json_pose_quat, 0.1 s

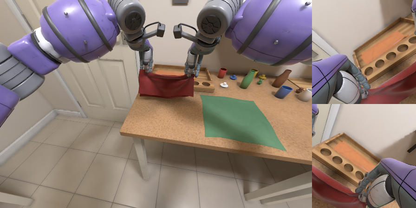R 634 -65 154, 0 0 -100, 100 -3 0, 0, tips 17 47 122, 27 55 126, 4 53 125, -12 49 122. L 640 107 155, -1 0 -100, -100 3 1, 0, tips 14 -48 120, 22 -57 125, 4 -57 124, -13 -54 122. Base. Head 8 42. Camera 214 12 361, 74 10 -67, 14 -99 0
{"right": {"position": [0.634, -0.065, 0.154], "rotation": [0.000, 0.716, 0.698, -0.001], "gripper": 0.000, "thumb": [0.017, 0.047, 0.122], "index": [0.027, 0.055, 0.126], "middle": [0.004, 0.053, 0.125], "ring": [-0.012, 0.049, 0.122]}, "left": {"position": [0.640, 0.107, 0.155], "rotation": [0.003, 0.698, -0.716, -0.002], "gripper": 0.000, "thumb": [0.014, -0.048, 0.120], "index": [0.022, -0.057, 0.125], "middle": [0.004, -0.057, 0.124], "ring": [-0.013, -0.054, 0.122]}, "base": [0.000, 0.000, 0.000], "head": [0.139, 0.734]}

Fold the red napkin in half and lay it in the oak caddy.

{"right": {"position": [0.637, -0.065, 0.150], "rotation": [0.001, 0.716, 0.698, 0.000], "thumb": [0.019, 0.070, 0.110], "index": [0.020, 0.037, 0.118], "middle": [0.005, 0.045, 0.121]}, "left": {"position": [0.642, 0.108, 0.150], "rotation": [0.002, 0.698, -0.716, -0.001], "thumb": [0.018, -0.068, 0.109], "index": [0.020, -0.040, 0.117], "middle": [0.004, -0.052, 0.121]}}
